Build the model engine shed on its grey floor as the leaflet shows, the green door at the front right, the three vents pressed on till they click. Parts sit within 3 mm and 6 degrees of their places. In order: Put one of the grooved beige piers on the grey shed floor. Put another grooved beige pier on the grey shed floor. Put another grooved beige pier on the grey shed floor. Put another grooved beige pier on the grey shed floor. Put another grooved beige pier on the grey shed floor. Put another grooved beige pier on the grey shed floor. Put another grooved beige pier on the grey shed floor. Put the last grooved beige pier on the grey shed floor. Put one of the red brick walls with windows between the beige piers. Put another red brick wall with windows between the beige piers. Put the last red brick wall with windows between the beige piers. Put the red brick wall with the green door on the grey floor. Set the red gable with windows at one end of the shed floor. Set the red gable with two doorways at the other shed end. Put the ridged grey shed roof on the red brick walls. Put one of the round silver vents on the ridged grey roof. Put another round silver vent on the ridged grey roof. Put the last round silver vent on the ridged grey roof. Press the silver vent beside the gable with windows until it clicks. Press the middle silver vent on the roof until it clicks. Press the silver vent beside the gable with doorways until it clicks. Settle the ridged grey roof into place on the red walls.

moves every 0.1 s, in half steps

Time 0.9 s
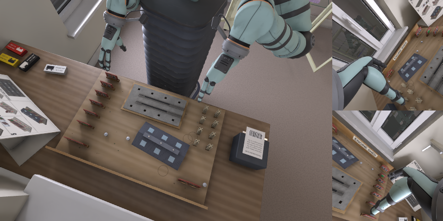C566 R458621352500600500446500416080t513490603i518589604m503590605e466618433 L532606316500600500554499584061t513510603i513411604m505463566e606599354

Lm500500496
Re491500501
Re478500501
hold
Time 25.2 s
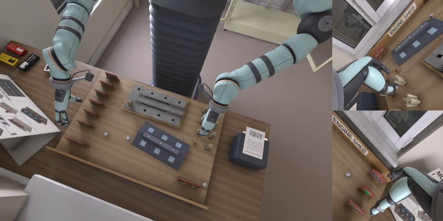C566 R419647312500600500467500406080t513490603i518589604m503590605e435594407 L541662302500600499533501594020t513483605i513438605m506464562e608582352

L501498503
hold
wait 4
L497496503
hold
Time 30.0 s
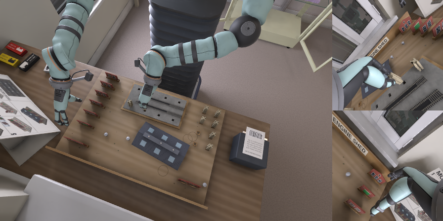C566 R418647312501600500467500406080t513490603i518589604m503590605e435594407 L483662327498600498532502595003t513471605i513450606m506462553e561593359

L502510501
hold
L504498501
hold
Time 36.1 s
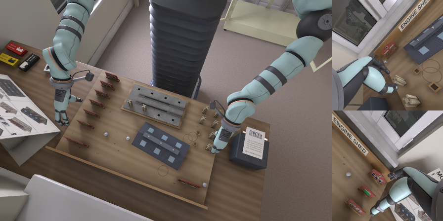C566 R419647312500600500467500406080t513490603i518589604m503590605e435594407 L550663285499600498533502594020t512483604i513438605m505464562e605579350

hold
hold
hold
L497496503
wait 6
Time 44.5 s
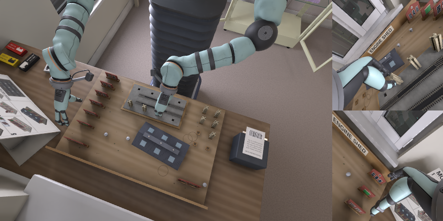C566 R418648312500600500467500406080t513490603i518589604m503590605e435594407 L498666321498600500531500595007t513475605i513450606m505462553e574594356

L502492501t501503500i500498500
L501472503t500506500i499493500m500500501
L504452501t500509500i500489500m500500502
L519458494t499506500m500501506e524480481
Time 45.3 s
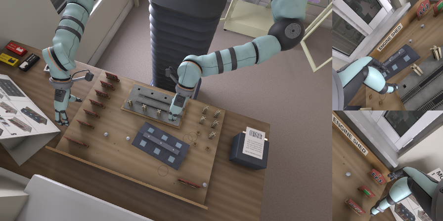C566 R418648312500600500467500406080t513490603i518589604m503590605e435594407 L514658314498600500532501595020t513484605i513438606m505464561e589588351

L600498460e574474496
L599498462
L598498462500502500500
L598496460
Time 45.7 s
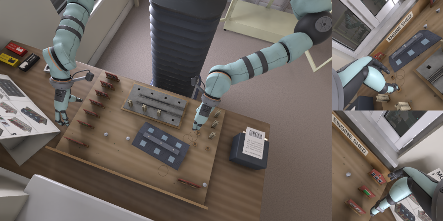C566 R419647312500600500467500406080t513490603i518589604m503590605e435594407 L536658305498600499533501594020t513484605i513438606m505464562e605582352

L596496461499502497500
L585498467e541472505
L567502474e527478502
L538514484e507496503
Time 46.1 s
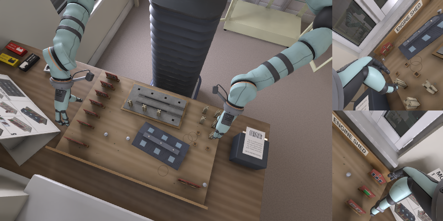C566 R419647312500600500467500406080t513490603i518589604m503590605e435594407 L552658298499600499534502594020t513484605i513438606m505464562e615576353

L514526497
L502518501
hold
hold
L501496503
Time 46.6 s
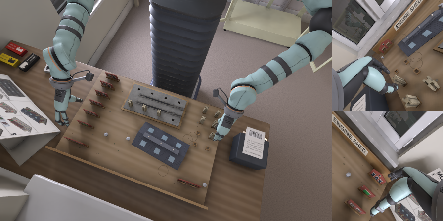C566 R419647312500600500467500406080t513490603i518589604m503590605e435594407 L554663297499600499534501594020t513484605i513438606m505464562e614578354

hold
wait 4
L497496503
hold
hold
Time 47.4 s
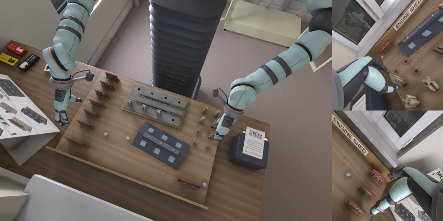C566 R419647312500600500467500406080t513490603i518589604m503590605e435594407 L554663297499600499534501594020t513484605i513438606m505464562e614578354

hold
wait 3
L501508503t500494500i500506500
L502518501498500499500
L501518503i500506500
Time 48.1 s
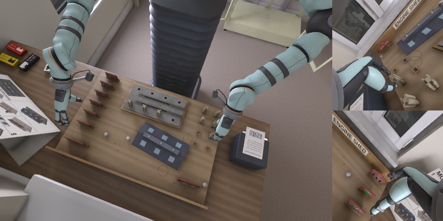C566 R419647312500600500467500406080t513490603i518589604m503590605e435594407 L554666297500600498534502594013t513479605i513443606m505464562e614580354

L501514503t500495500i500506500
L499508502t499496500i500506500
Lt499496500i500506500
Lt500495500i501507500
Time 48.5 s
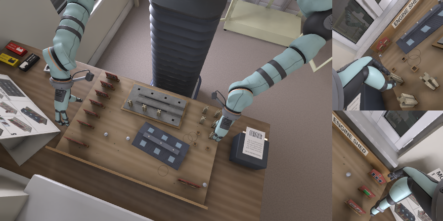C566 R419647312500600500467500406080t513490603i518589604m503590605e435594407 L554667297500600498534502594006t512475605i513449606m505464562e613582355

Lt500495500i501507500
Lt500498499i500503499
L501496503t501494498i501507497m500500499
L501494503t501491497i502509496m500500497
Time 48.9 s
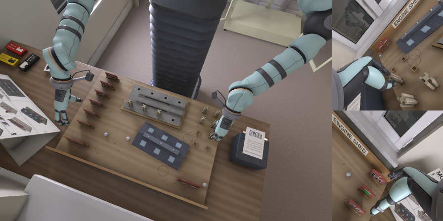C566 R419647312500600500467500406080t513490603i518589604m503590605e435594407 L554667297500600498534502594004t513474605i513451606m505464562e613581355

L499488502
L499482502t501490497i501509497m500500497
L501482503m500500497
L501486503t501491498
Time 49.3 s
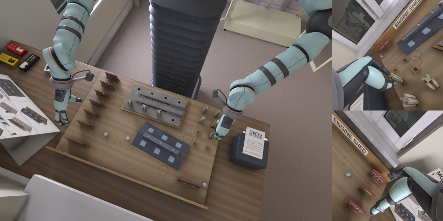C566 R419647312500600500467500406080t513490603i518589604m503590605e435594407 L554665297500600498534502594003t513473604i513451606m505463558e614580354

hold
Lm500500497
hold
hold
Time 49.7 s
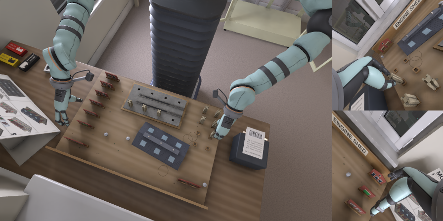C566 R419647312500600500467500406080t513490603i518589604m503590605e435594407 L554664297500600498534502594004t513473605i513452606m505463555e614580354

L489478507m500500498
L476462512
L453472523499498502500e485496490
L430486534m500499499
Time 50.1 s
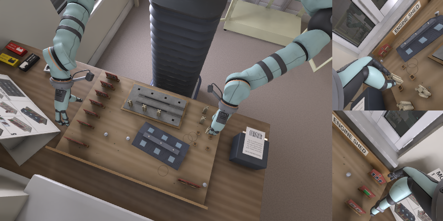C566 R419647312500600500467500406080t513490603i518589604m503590605e435594407 L546659301499600498533503594004t513473605i513452606m506463554e613578353

L415494539
L408496541
L407496542502498501500
L411496544e435526497
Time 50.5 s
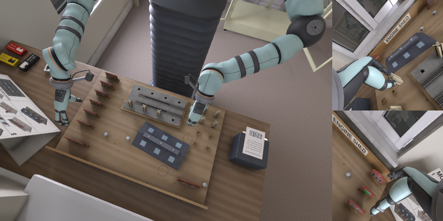C566 R419648312500600500467500406080t513490603i518589604m503590605e435594407 L526659309499600499532502595004t513473605i513452606m506462553e602585352

L420496538e437520498
L432500532e444518501
L457510523
L483520511
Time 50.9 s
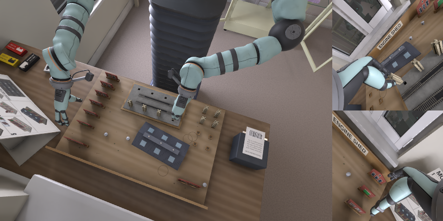C566 R418648312500600500467500406080t513490603i518589604m503590605e435594407 L514661315499600499532502595004t513473605i513452606m506462553e590589353

L496518505
L501510503499500502500
hold
L502498501
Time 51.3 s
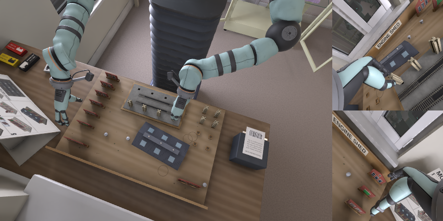C566 R419647312500600500467500406080t513490603i518589604m503590605e435594407 L513664315498600498532502595004t513473605i513452606m506462553e589591354

hold
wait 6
L504498501
hold
hold
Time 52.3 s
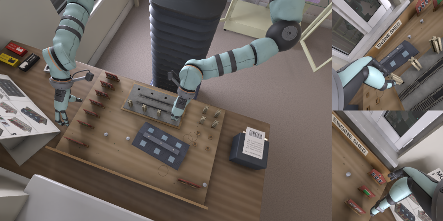C566 R419647312500600500467500406080t513490603i518589604m503590605e435594407 L514664315498600498532502595004t513473605i513452606m506462553e589591354

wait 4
L499498502501498498500
L499498502503498497500
L501498503
L501500503
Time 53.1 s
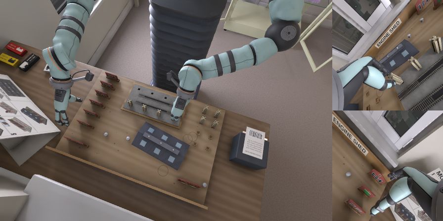C566 R419648312500600500467500406080t513490603i518589604m503590605e435594407 L514664315500600500531500595004t513473605i513452606m506462553e589591353

L501504503
L501506503
L501506503
L499506502
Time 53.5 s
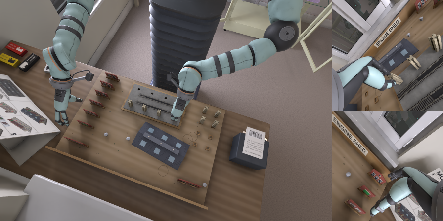C566 R419647312500600500467500406080t513490603i518589604m503590605e435594407 L514666315500600500531500595004t513473605i513452606m506462553e588592354

L499504502
hold
hold
L502498501
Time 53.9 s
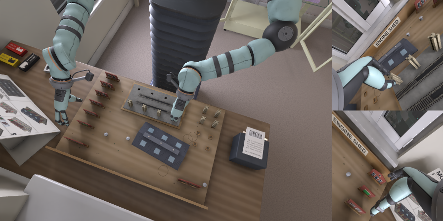C566 R419647312500600500467500406080t513490603i518589604m503590605e435594407 L513666315500600500531500595004t513473605i513452606m506462553e588592354

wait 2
Lt501493498i501506498
L501496503t500498499i500502499
Lt500501500i500499500
Lt500501500i500499500
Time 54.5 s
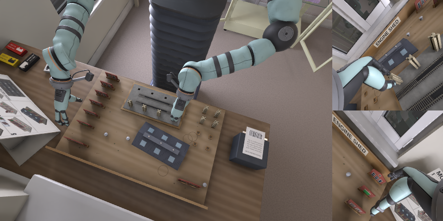C566 R419648312500600500467500406080t513490603i518589604m503590605e435594407 L514666315500600500531500595006t512475605i513450606m506462553e588592354

Lt500502500i500498500
L502492501t500502500i500498500
L502472501t500506500i499493500m500500501
L503454503t500509500i499489500m500499503
L515458501t500506500m500501505e522478487
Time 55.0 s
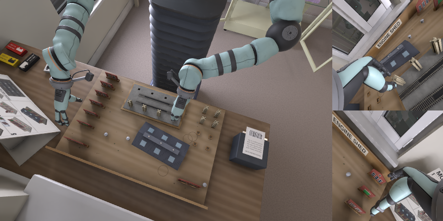C566 R418648312500600500467500406080t513490603i518589604m503590605e435594407 L514661315500600500531500595015t512480605i513444606m506462554e590590353

L530472500m500501503e531478490
L558486498500502500500m500501506e552482498
L584494499e573482506
L596498500497502501500m500500504e579478510
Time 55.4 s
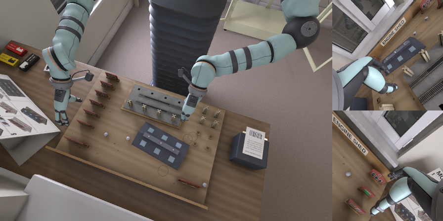C566 R418648312500600500467500406080t513490603i518589604m503590605e435594407 L526658315500600500532500595020t512483605i512438606m506463560e602586353

L597498498
L582500498500502500500
L562504500
L534516500
